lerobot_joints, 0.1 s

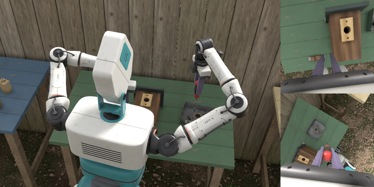R joints 128 50 -101 92 -65 108 -75, 440 -290 363, 0 -1 -100, -89 -46 0, 29. L joints 111 27 -105 109 -74 78 86, 402 77 180, 1 -1 -100, 14 -99 1, 24. Torso joints 330. Base. Camera -804 -384 1489, 69 21 -69, 30 -95 0
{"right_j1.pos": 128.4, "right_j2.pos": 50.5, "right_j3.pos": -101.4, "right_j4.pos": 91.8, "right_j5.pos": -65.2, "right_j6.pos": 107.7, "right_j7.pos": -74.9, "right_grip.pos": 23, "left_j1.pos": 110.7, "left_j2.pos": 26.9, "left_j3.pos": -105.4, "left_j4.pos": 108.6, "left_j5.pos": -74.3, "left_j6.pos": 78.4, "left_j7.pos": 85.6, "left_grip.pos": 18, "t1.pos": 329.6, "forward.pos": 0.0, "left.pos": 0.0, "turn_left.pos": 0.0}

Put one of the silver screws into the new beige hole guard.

{"right_j1.pos": 128.4, "right_j2.pos": 50.4, "right_j3.pos": -101.4, "right_j4.pos": 91.7, "right_j5.pos": -65.3, "right_j6.pos": 107.7, "right_j7.pos": -74.9, "right_grip.pos": 0, "left_j1.pos": 110.5, "left_j2.pos": 32.8, "left_j3.pos": -107.2, "left_j4.pos": 118.1, "left_j5.pos": -77.0, "left_j6.pos": 76.8, "left_j7.pos": 89.0, "left_grip.pos": 18, "t1.pos": 329.6, "forward.pos": 0.0, "left.pos": -0.1, "turn_left.pos": 0.0}
